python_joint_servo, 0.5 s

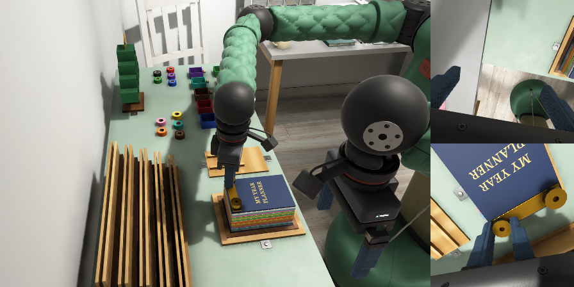R joints 92 10 -88 81 -89 92 95, 820 165 91, 0 0 -100, 40 91 0, 22. L joints 112 65 -96 99 -79 102 -150, 745 478 257, -1 0 -100, -8 -100 0, 110. Torso joints 524. Camera 1006 752 684, -19 -76 -62, -97 24 1
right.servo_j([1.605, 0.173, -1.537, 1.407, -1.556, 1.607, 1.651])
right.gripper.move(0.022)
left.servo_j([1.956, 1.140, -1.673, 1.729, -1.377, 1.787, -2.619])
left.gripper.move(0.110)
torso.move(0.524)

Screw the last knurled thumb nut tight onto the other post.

right.servo_j([1.609, 0.171, -1.542, 1.407, -1.551, 1.609, 2.726])
right.gripper.move(0.016)
